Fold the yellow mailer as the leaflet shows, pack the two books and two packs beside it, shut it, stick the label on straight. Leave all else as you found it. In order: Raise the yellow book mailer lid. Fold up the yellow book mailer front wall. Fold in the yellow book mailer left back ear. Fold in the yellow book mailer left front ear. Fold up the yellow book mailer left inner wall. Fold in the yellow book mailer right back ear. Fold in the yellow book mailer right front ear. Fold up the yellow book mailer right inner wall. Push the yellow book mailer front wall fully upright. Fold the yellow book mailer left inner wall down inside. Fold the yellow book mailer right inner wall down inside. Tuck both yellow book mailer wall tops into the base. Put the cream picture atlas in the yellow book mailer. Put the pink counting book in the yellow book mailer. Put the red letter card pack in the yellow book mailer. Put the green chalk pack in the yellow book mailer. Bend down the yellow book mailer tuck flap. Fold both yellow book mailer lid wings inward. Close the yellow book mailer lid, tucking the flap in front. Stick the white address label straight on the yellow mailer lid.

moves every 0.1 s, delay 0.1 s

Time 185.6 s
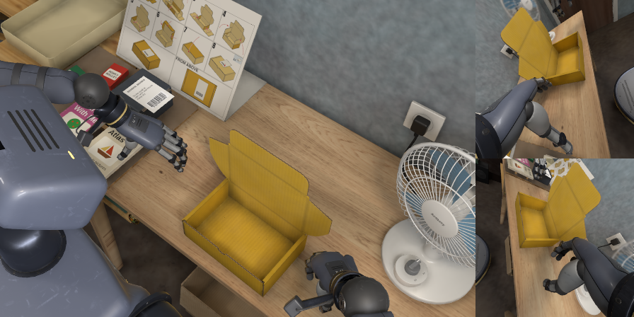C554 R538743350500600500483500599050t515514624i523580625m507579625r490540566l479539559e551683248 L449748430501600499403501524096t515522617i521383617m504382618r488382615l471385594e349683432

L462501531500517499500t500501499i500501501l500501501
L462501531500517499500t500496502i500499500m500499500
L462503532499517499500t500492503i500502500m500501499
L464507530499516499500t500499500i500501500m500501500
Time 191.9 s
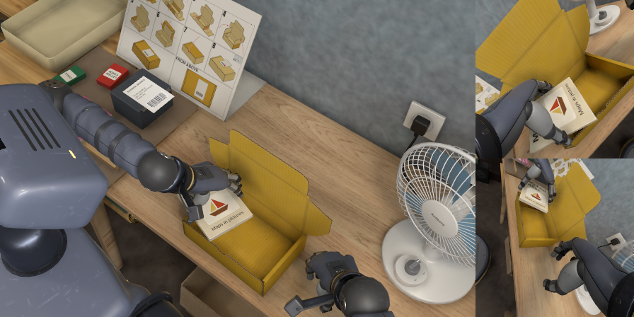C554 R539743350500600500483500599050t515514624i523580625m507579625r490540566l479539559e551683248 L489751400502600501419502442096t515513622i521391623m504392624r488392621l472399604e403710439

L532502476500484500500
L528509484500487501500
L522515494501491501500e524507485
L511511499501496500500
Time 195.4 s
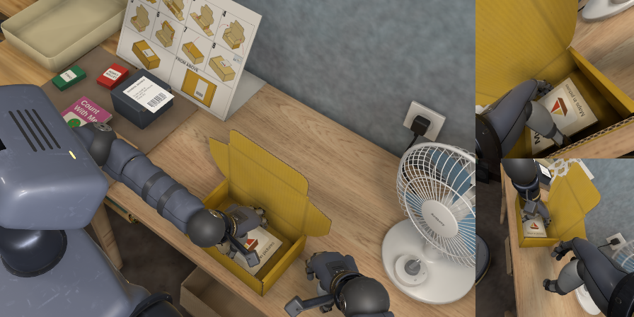C554 R539743350500600500483500599050t515514624i523580625m507579625r490540566l479539559e551683248 L505775393501600501435502424096t515516620i521391622m504394624r487391621l472397603e425725424

Lt500504499m500496499
L500489500m500495499
L500471500t500505498m500495498
L499459499m500495498e508485508
L496457496e509483508
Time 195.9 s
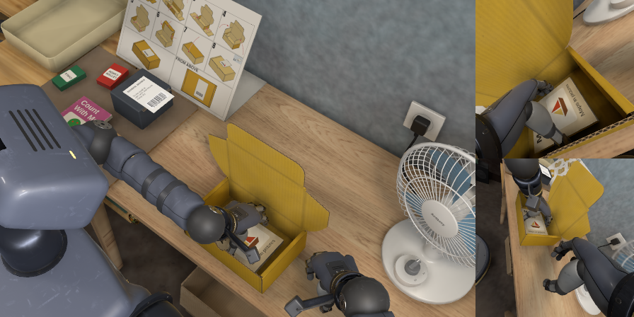C554 R539743350500600500483500599050t515514624i523580625m507579625r490540566l479539559e551683248 L505770393501600501435502424096t515517621i521391622m504392623r487391621l472397603e425724425

L489462498500502500500t500504498e500486510
L477470505500507500500e484487517
L467481515500511500500t500499501m500500501r500497498l500496497e464486524
L461491526499514500500t500497502i500499500m500501501e444483527
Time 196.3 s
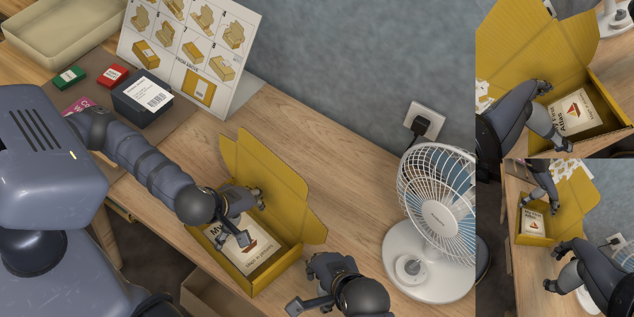C554 R539743350500600500483500599050t515514624i523580625m507579625r490540566l479539559e551683248 L500753393502600502431502427096t515521618i521391622m504388622r487391621l472397603e424717430

L459497531499516500500t500496502r500498499l500494496e431479525
L458499532500517500500l499495497e426476518
L459498532500517500500i500500499l500497498e424472511
L459498533499516500500l500499499e424467503
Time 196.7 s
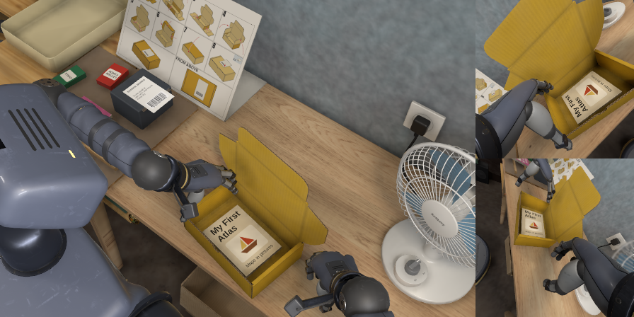C554 R539743350500600500483500599050t515514624i523580625m507579625r490540566l479539559e551683248 L482751405502600501416502445096t515518620i521390622m504389623r487388619l472392600e396708441

L459499533499516500500
L458500532500517500500i500499500
L459499532500517500500
L459499533499517500500
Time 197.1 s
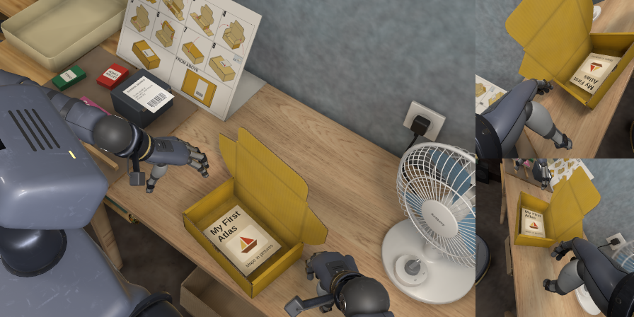C554 R539743350500600500483500599050t515514624i523580625m507579625r490540566l479539559e551683248 L464750419502600500405502468096t515517621i521389621m504389623r487388619l472391599e364694439

L460500532499516500500
L462500531500516499500
L463500530500516499500
L463500530500516500500
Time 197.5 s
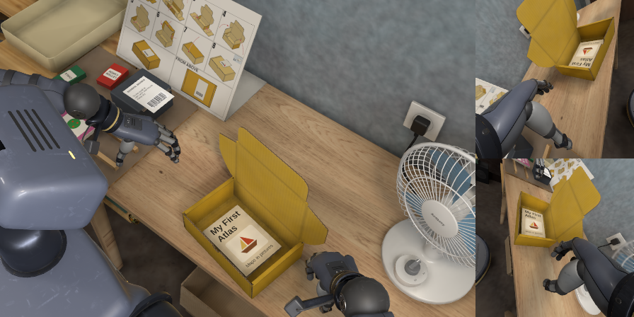C554 R539743350500600500483500599050t515514624i523580625m507579625r490540566l479539559e551683248 L446750433503600499400503493096t515517621i521389622m504389623r487388619l472391599e344681429

L463500530500516500500
L461500530500517500500
L460500531500517500500
L460500531499518499500
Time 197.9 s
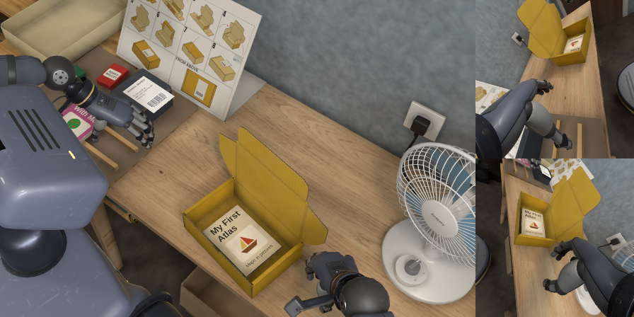C554 R539743350500600500483500599050t515514624i523580625m507579625r490540566l479539559e551683248 L430750447503600499401503517096t515517621i521389622m504389623r487388619l472391599e337677423

L460500532499518499500
L459500532500517500500
L459500532500517501500
L460501532500517500500
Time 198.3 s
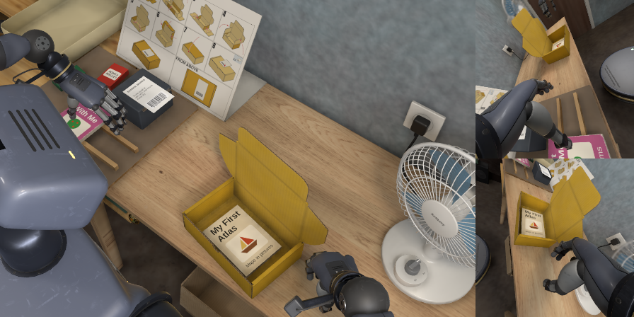C554 R539743350500600500483500599050t515514624i523580625m507579625r490540566l479539559e551683248 L412750461504600498409505541096t515517621i521389622m504389623r487388619l472391599e337677423

L463506530500516500500
L470518524500512501500
L479526517500507502500e516509512
L489518508
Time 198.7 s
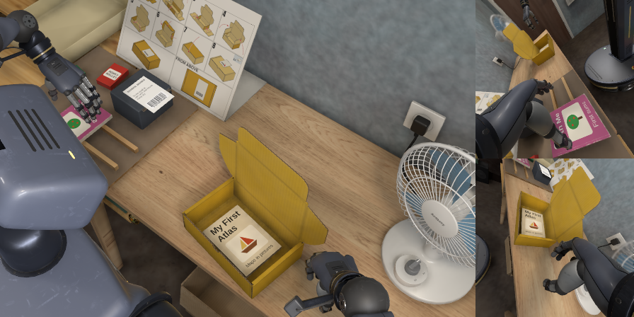C554 R539743350500600500483500599050t515514624i523580625m507579625r490540566l479539559e551683248 L396753474504600496420506560096t515517621i521389622m504389623r487388619l472391599e343681428

L497505502501501501500
hold
hold
L501507500t500504497i500496497m500495497r500496497l500496497
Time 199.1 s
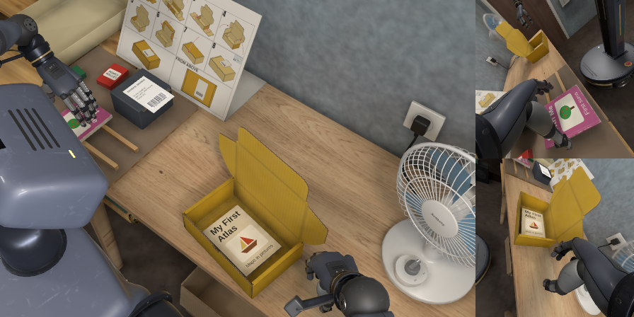C554 R539743350500600500483500599050t515514624i523580625m507579625r490540566l479539559e551683248 L393758476503600497422505563096t515517621i521389622m504389623r487388619l472391599e345682430

L501515500
L501518499500499500500m500497498
L502517499
L501519499
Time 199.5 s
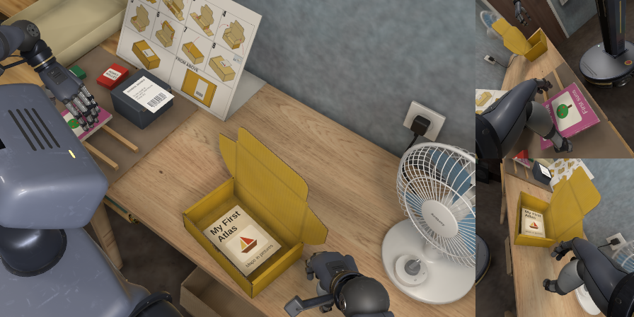C554 R539743350500600500483500599050t515514624i523580625m507579625r490540566l479539559e551683248 L393763476503600497422504562096t515521618i521386619m504385620r487384616l472387596e347684431

L500520499
L500514499
hold
hold
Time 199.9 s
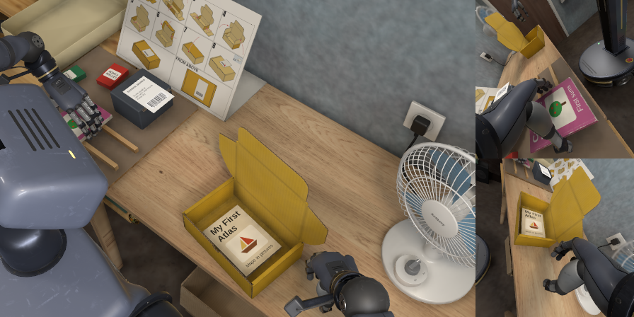C554 R539743350500600500483500599050t515514624i523580625m507579625r490540566l479539559e551683248 L393770476503600497421504562096t515521618i521385619m504385620r487384616l472387596e349687432

hold
hold
hold
L500500501
hold
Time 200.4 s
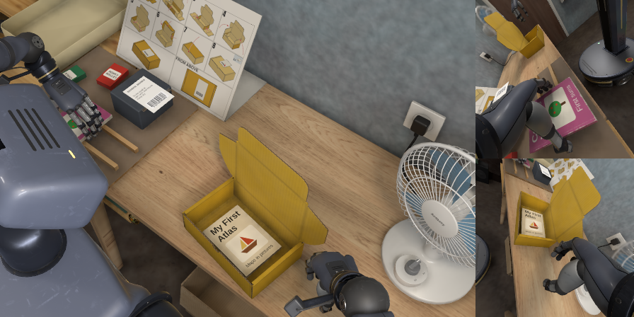C554 R539743350500600500483500599050t515514624i523580625m507579625r490540566l479539559e551683248 L393770476503600497421504562096t515521618i521385619m504385620r487384616l472387596e349687432

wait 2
Lt500493505i500507505m500508505r500508505l500508506
Lt500489506i500510506m500512505r500512505l500510507
Lt500488505i500514505m500512503r500512504l500510506
Lt500494502i500505502m500499500r500501500
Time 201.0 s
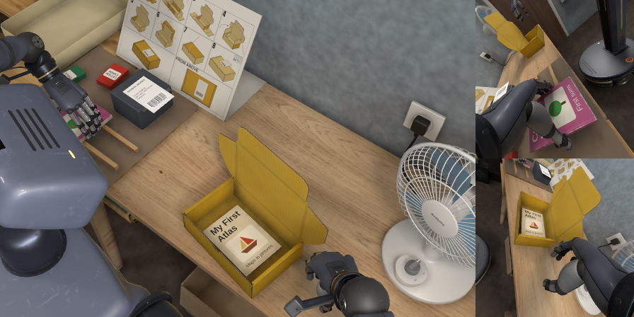C554 R539743350500600500483500599050t515514624i523580625m507579625r490540566l479539559e551683248 L393770476503600497421504562096t515516621i521390622m504391624r487391620l472394601e349687432

L500500501t500489504i500504502m500499500r500503501l500501501
Lt500481505i500506502m500501500
Lt500478505i500511503m500505500r500505502
Lr500504501
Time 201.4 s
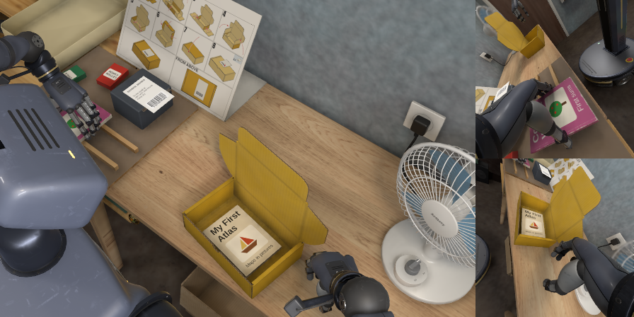C554 R538743350500600500483500599050t515514624i523580625m507579625r490540566l479539559e551683248 L393770476503600497421504562096t515517621i521391623m504392624r487393621l472398603e349687432

Lm500503501
Lr501503501
Lm500503501
hold
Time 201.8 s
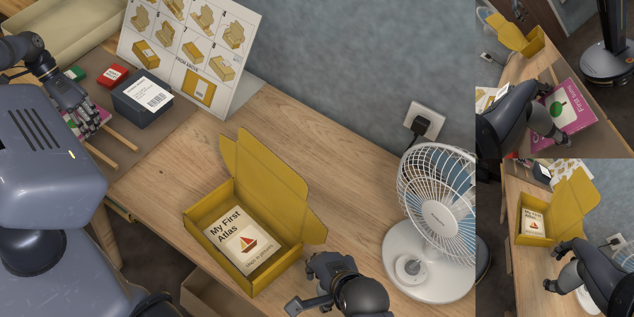C554 R538743350500600500483500599050t515514624i523580625m507579625r490540566l479539559e551683248 L393770476503600497422505562096t515515622i521392623m504393624r487393621l472398604e349687432

hold
L500486500
L501470499
L506459495501499500500t499480504i499508502m500509501r500503501l500501500
L513457490500497500500t500488502i500505501m500508501l500504502
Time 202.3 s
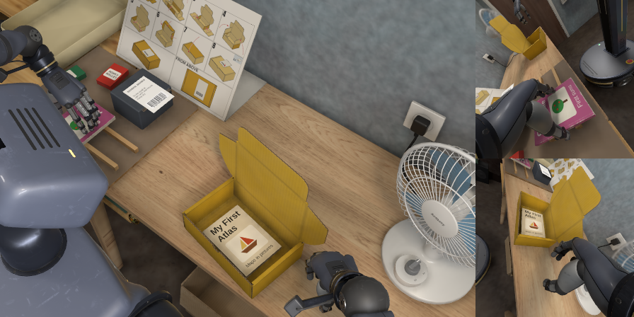C554 R539743350500600500483500599050t515514624i523580625m507579625r490540566l479539559e551683248 L394764476503600497421505562085t515500626i521404627m504395625r488396622l472398604e347684431

L525469481500492500500i500504500
L528486478500490500500t500510498i501493498m500502500r500503499l500500501
L515496487499494500500i500490497l500501501
Li500490497r500503499
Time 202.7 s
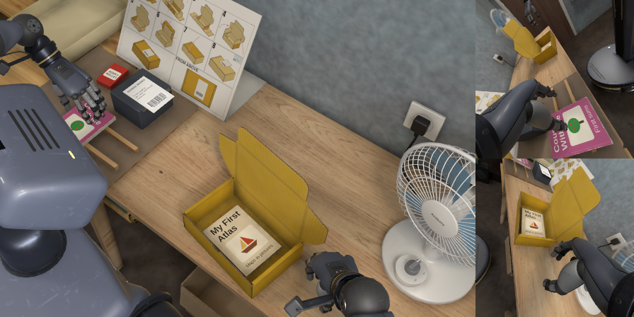C554 R539743350500600500483500599050t515514624i523580625m507579625r490540566l479539559e551683248 L403751469503600498416504554070t515492627i521411628m504403626r488398622l472401605e340678426

L500501501r499503500
hold
Lt501501500i501492498r500501500
Lt501495501i500494499m500501500
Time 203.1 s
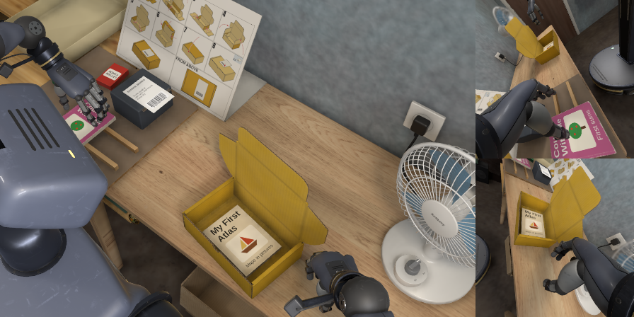C554 R538743350500600500483500599050t515514624i523580625m507579625r490540566l479539559e551683248 L404751468503600497415504553083t514503625i520406627m504403626r487402621l472402606e340678426

L492509506500504500500t500498500i500494498m500499499r500497500l500498499
L480522515501509500500t500509497i500491496m500490497r500490498l500492495
L480526516500509500500t500519494i500487494m500483496r500484496l501490494
L487521510500506500500t500518493i500488494m500485496r500486495l500489492
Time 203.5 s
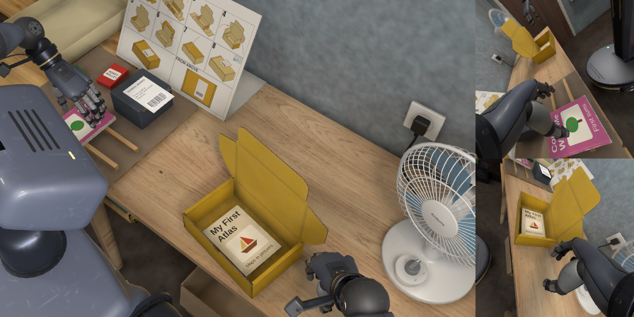C554 R539743350500600500483500599050t515514624i523580625m507579625r490540566l479539559e551683248 L400755471503600497419504558089t515503625i521397625m504400624r487398621l472399604e342680428

L494514504t500511495l500492494
L498507501
L500504500l500498499
L500505500
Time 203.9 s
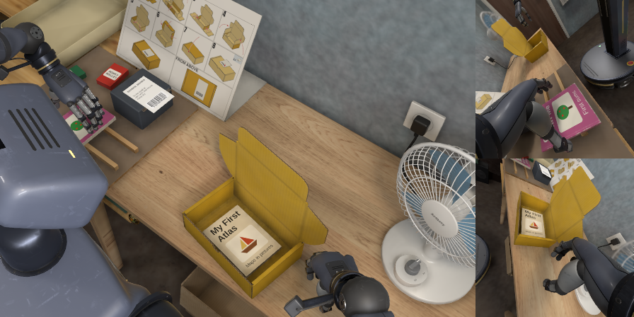C554 R539743350500600500483500599050t515514624i523580625m507579625r490540566l479539559e551683248 L396762474503600497422504562096t515521618i521385619m504385620r487384616l472388596e346684430

L500507500
L500509500
L500513500
L500518500
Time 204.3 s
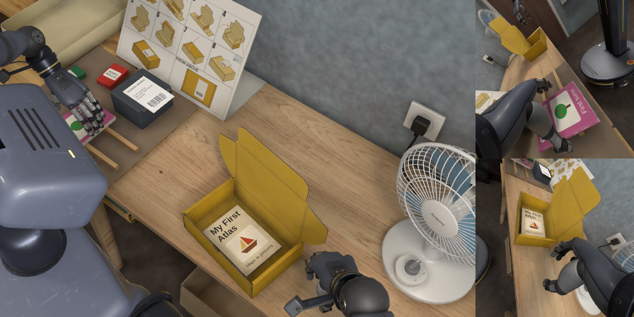C554 R539743350500600500483500599050t515514624i523580625m507579625r490540566l479539559e551683248 L396765474503600497422504562096t515521618i521385619m504385620r487384616l472387596e346685430

L500514500
L500506500
hold
hold
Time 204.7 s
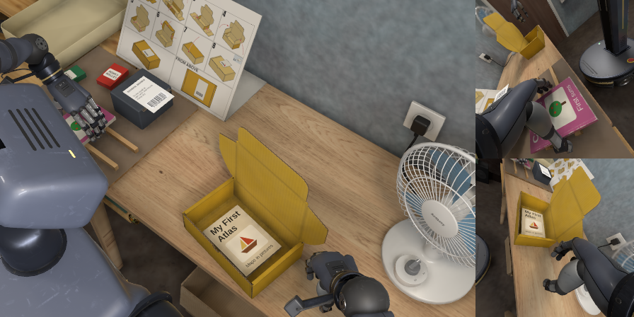C554 R539743350500600500483500599050t515514624i523580625m507579625r490540566l479539559e551683248 L396770474503600497422504562096t515521618i521385619m504385620r487384616l472387596e348687431

hold
hold
Lt500495503i500506503m500506503r500505503l500505504
Lt500489506i500512506m500512505r500511506l500510507
Li500511506m500512504r500511505l500509506
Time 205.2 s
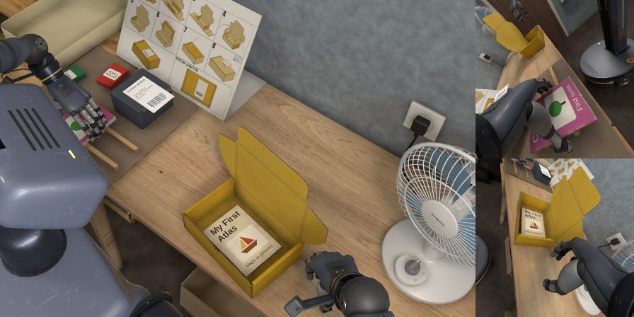C554 R539743350500600500483500599050t515514624i523580625m507579625r490540566l479539559e551683248 L396770474503600497422504562096t515520618i521386620m504387621r487385617l472389597e348687431

Lt500490503i500503501m500506501r500511502l500510506
Lt500493502i500501500m500498500r500502501l500501501
Lt500483503i500505501m500501500
Lt499475504i500511503m500504501r500502501
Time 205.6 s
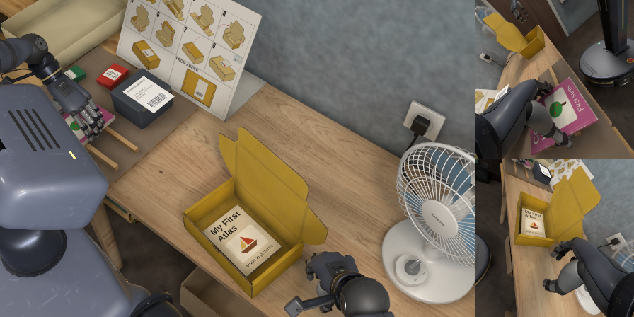C554 R539743350500600500483500599050t515514624i523580625m507579625r490540566l479539559e551683248 L396770474503600497422504562096t516516621i521392623m504393624r487394621l472400605e348687431

Li500512503m500507500r501502501
Lt498480503i500514504m500508501r501505501
hold
hold
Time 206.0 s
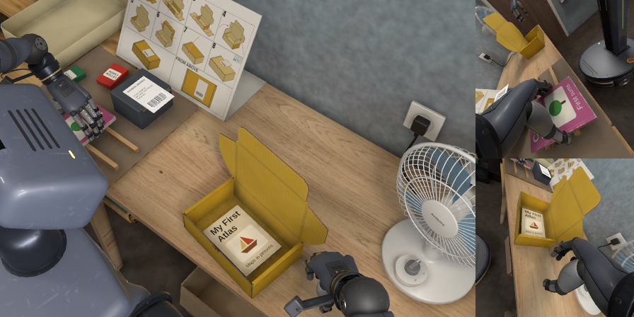C554 R539743350500600500483500599050t515514624i523580625m507579625r490540566l479539559e551683248 L396770474503600497422504562096t516512623i521391622m504391624r487391621l472398604e348687431

L501486500
L502470499
L506459496
L511457490500498500500t497481502i500515504m501509501r501505501
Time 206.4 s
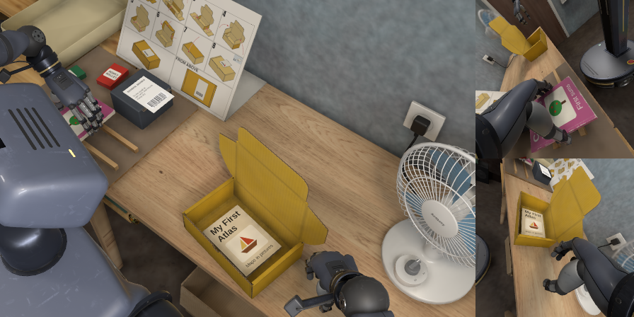C554 R539743350500600500483500599050t515514624i523580625m507579625r490540566l479539559e551683248 L396762474503600497422504562096t516511623i521390622m504391624r487391620l472398604e346685430

L523467482500493500500
L533483473500488500500
L539494468500485500500
L540499466499484499500t496483502i500516504
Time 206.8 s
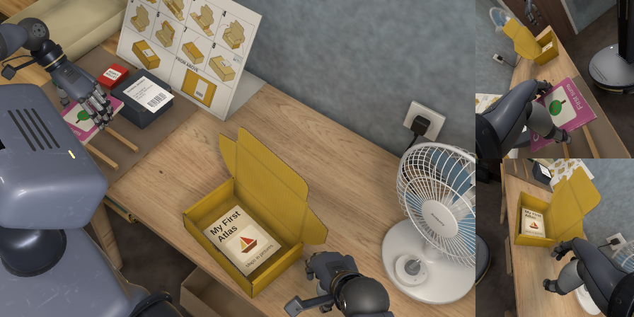C554 R539743350500600500483500599050t515514624i523580625m507579625r490540566l479539559e551683248 L408750464503600498414503552096t516511623i521390622m505390623r488390620l472398604e340679426

L541500466499484499500
L540500466500483500500
L541501467500483500500
L541501467500484500500
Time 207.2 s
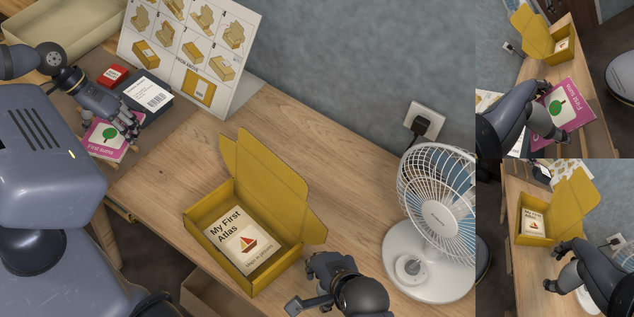C554 R539743350500600500483500599050t515514624i523580625m507579625r490540566l479539559e551683248 L425750450502600499404503529096t515511623i521390622m505390623r488390620l472398604e337677423

L540500467500484500500
L539500467500484499500
L539500467500484499500e518511515
L539500468500485500500t498483502r500505502e525514519
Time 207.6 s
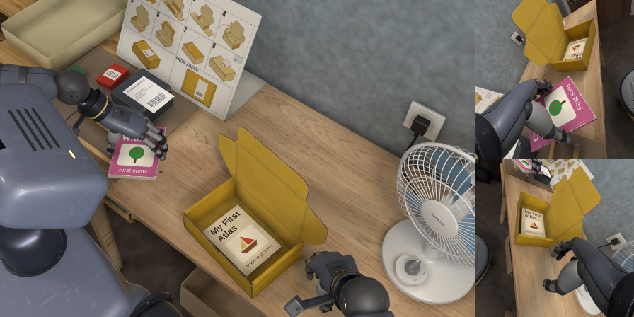C554 R539743350500600500483500599050t515514624i523580625m507579625r490540566l479539559e551683248 L443751435502600499400502505096t515511623i521390622m505390623r488390620l472398604e341681427

L540499469500484500500e532519521
L540500467500483500500
L541500467501483499500t498484502r500507502
L542499468501484499500
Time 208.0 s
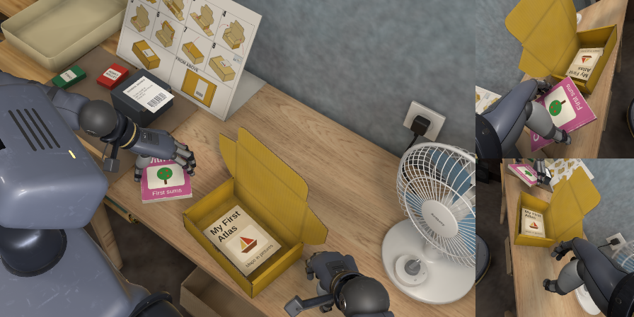C554 R539743350500600500483500599050t515514624i523580625m507579625r490540566l479539559e551683248 L460751421502600500402502481096t515511623i521390622m505390623r488390620l472398604e356689436

L542499469500484500500
L542500468500484500500
L542500468500484500500t499484502i499517505m500510502
L542500468500484500500e575528491
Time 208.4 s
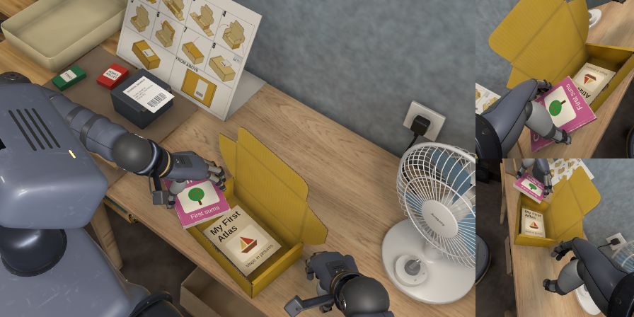C554 R539743350500600500483500599050t515514624i523580625m507579625r490540566l479539559e551683248 L479751407502600500409502458096t515511623i521390622m505390623r488390620l472398604e383706441

L541500468501484500500e574522484
L541501469501485500500e570519477
L535507478500488500500
L527514489500492500500t497485502
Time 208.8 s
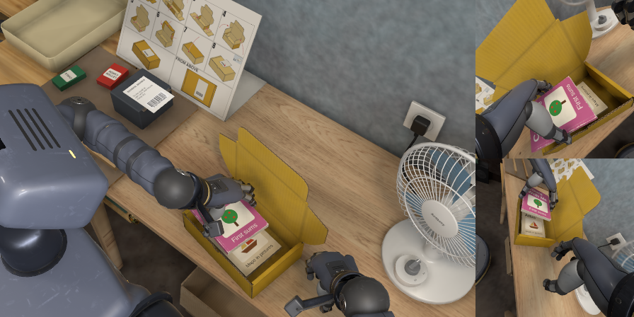C554 R539743350500600500483500599050t515514624i523580625m507579625r490540566l479539559e551683248 L497752393502600501422502438096t516511623i521390622m504391624r487391621l472398604e415717434

L516512497
hold
L500500500500500500500
L499500500
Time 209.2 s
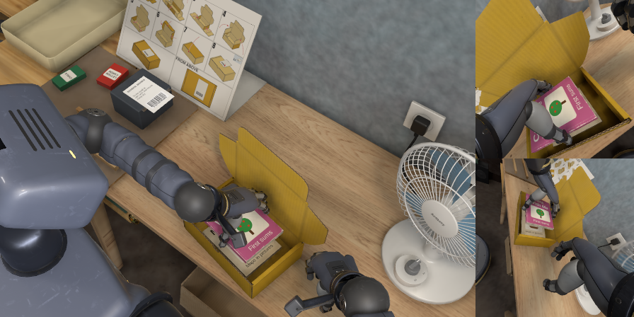C554 R539743350500600500483500598050t515514624i523580625m507579625r490540566l479539559e551683248 L503756392502600501425502434096t516512623i521390622m504391624r487391621l472398604e423720428

Lt496485502
L501507501
L502517502
L501523502
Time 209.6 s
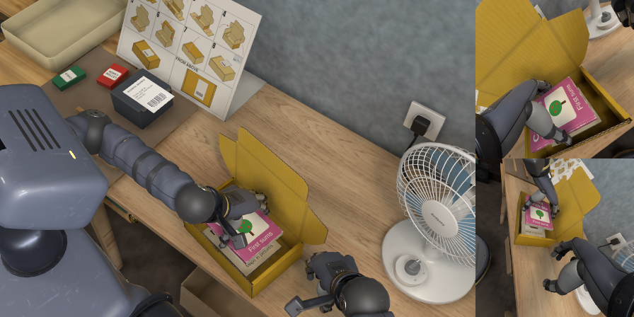C554 R539743350500600500483500599050t515514624i523580625m507579625r490540566l479539559e551683248 L503758392501600501425502434096t515512623i521391622m504391624r487391621l472398604e423720428

L501525501e495506497
L500523500
L500519500
L500515500
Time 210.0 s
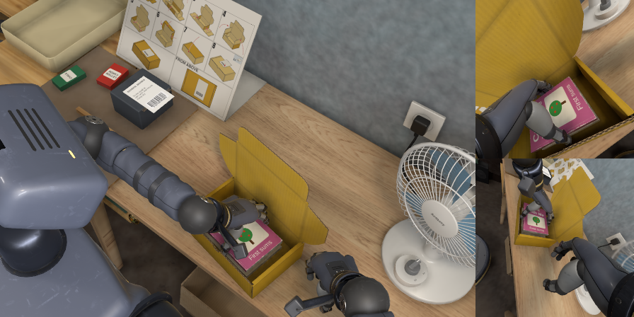C554 R539743350500600500483500599050t515514624i523580625m507579625r490540566l479539559e551683248 L503769392501600501425502434096t515512623i521391622m504391624r488391621l472398604e421724427

L500510500
L500505500
hold
hold
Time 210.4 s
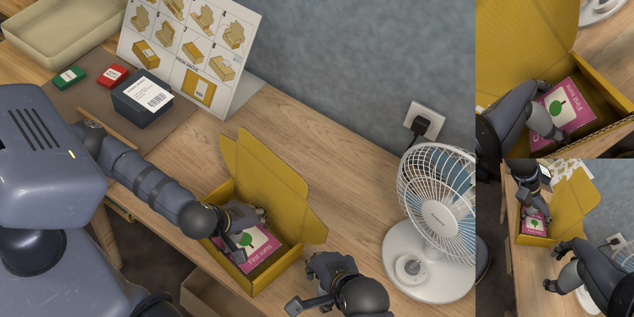C554 R539743350500600500483500599050t515514624i523580625m507579625r490540566l479539559e551683248 L504773392502600501425502434096t515512623i521391622m504391624r488391621l472398604e420725425

L500504500
L500508501
L501507502500497501500
L503507504500494501500
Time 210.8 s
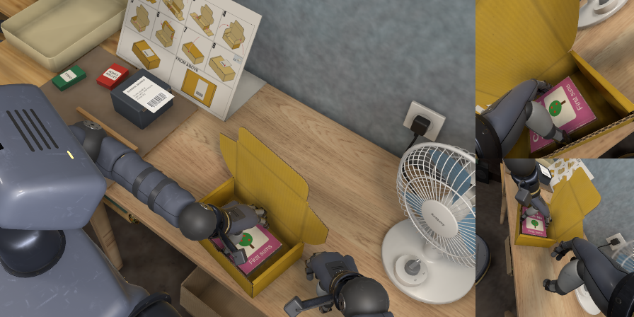C554 R538743350500600500483500599050t515514624i523580625m507579625r490540566l479539559e551683248 L504773392503600502425503433096t515512623i521391622m504391624r487391621l472398604e420726425

L505507506500493501500
L505506507499492501500
L505506507499492501500
L505507507500492501500t503485503m499509501r500507502e508501496
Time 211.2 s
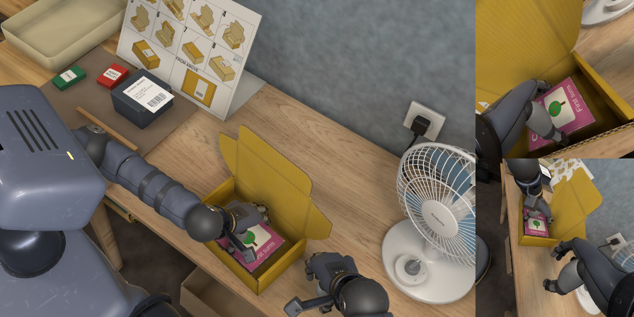C554 R538743350500600500483500599050t515514624i523580625m507579625r490540566l479539559e551683248 L506773394503600502432503427096t511513622i522391622m505391624r488391620l472398604e422727423

hold
Lt505484503
hold
Lt506484503m498508501r499507502
Lt505489503i499511503m499506501r499505502
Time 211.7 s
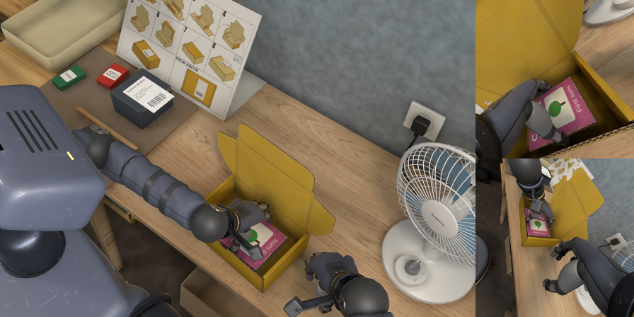C554 R538743350500600500483500599050t515514624i523580625m507579625r490540566l479539559e551683248 L507773395503600502435503424096t511513622i522392623m505392624r488391621l472398604e424727423

L499505502t501496501i500504501m500502500r500502501l500499500
L499502502500500501500t499501500i500499500m500499500r500499499
L499500501t499502500i500498499m500498499r500498498l500499499
L499496501500501500500t499502500i500497498m500496498r500496498l500498499
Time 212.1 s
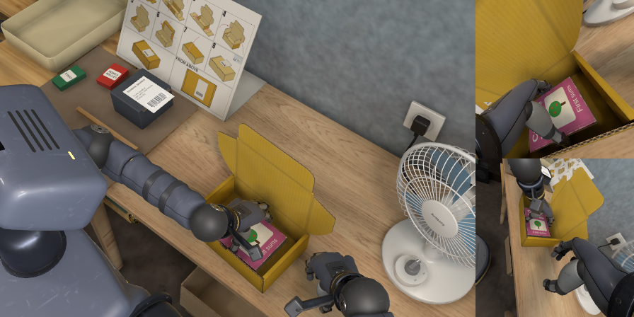C554 R539743350500600500483500599050t515514624i523580625m507579625r490540566l479539559e551683248 L507773395502600503434503425096t512516621i522390622m505392624r488391620l472398603e424727423

L499484500499502500500t499502499i500496497m500494496r500495497l500496498
L499471500499503500500t501507496i500496497m499493496r500498499l500494496
L499466499t503508496i499499499m499493496r500501501
L497466497500502501500i499502502m499492497e508486507
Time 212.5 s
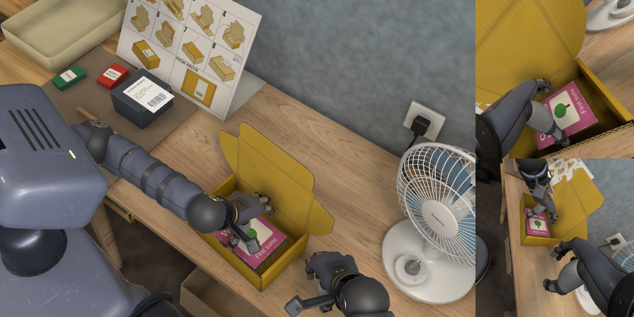C554 R539743350500600500483500599050t515514624i523580625m507579625r490540566l479539559e551683248 L507765395502600502432503427096t512515621i522386619m505389621r488386618l472394601e424725425

L494468492t501506496i500503502m499493497
L490473490t501503498i500502501m499499501
L492485493t501492503i500502501m500502501
L497495497t501483506i500506502m500505501
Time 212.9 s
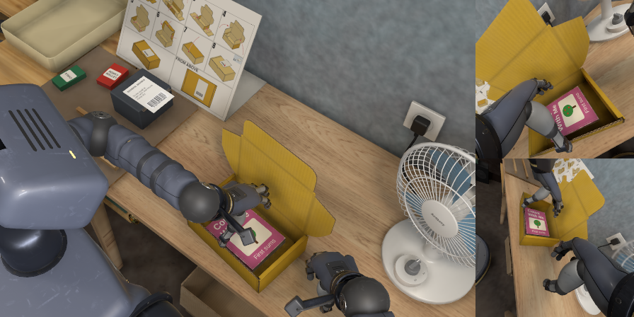C554 R539743350500600500483500599050t515514624i523580625m507579625r490540566l479539559e551683248 L504752392502600502431502428096t515520618i521389621m503383620r488388619l473393601e426720427

Lt500499501i499500500m500501501
Lt500496501i500503501m500503501
Lt500507498i500497499m500502502
L500500500t500499500i500501500m500501500
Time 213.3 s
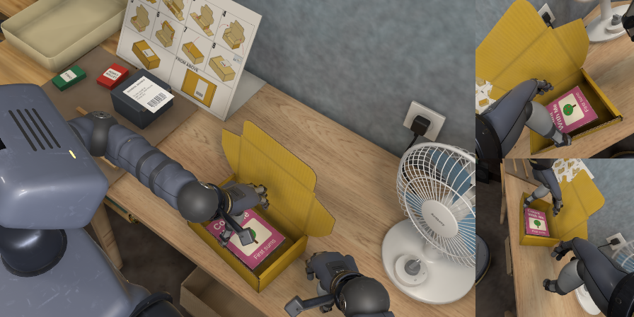C554 R539743350500600500483500599050t515514624i523580625m507579625r490540566l479539559e551683248 L503752392501600502431502428096t515511622i521392622m504387621r488388619l473393601e427720427

L491499507t500502500i500500501m500502502r500505502l499504503
L474499520500499500500t500499502i500502502m500504503r500507502
L461499529500498500500i500503502e455493521
L457498532500498500500t500496501i500506502m500505502r499504501e450490520
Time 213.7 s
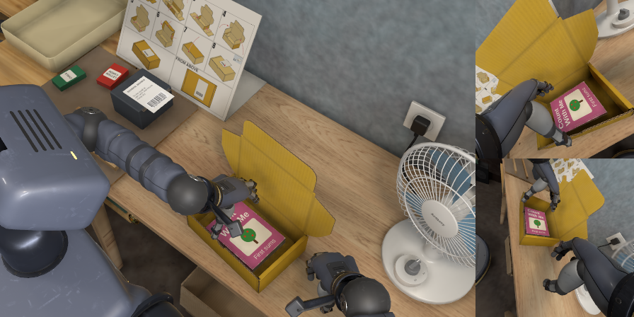C554 R539743350500600500483500599050t515514624i523580625m507579625r490540566l479539559e551683248 L496752397501600502432502427096t515514622i521392623m504390624r488394621l472398603e421720429

L458497531500498500500t500496501m500506501e447488517
L459498530t500492502i500503501m500502500e445487513
L460499531500498500500t500501500i501500500m500502500e443484510
L460500532t500501500i500499500e442481505
